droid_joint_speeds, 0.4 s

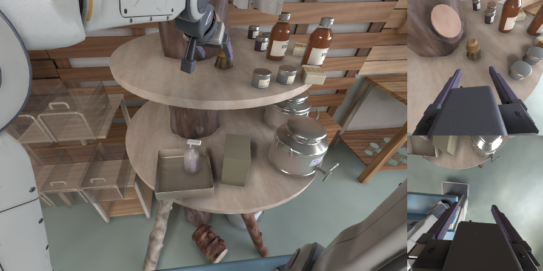R joints 50 -2 69 0 113 -50, 461 -398 522, 0 0 -100, 0 -100 0, 80. L joints -32 9 87 -9 32 11, 778 -95 454, 71 -33 -63, -43 -90 -1, 68. Torso joints 868. Camera 244 -9 637, 75 -8 -66, -10 -99 0

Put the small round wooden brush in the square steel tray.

[0.00, 0.00, 0.00, 0.00, 0.00, 0.00, 0.00, 0.03, 0.08, -0.10, 0.07, -0.04, -0.06, 0.16, 0.000]
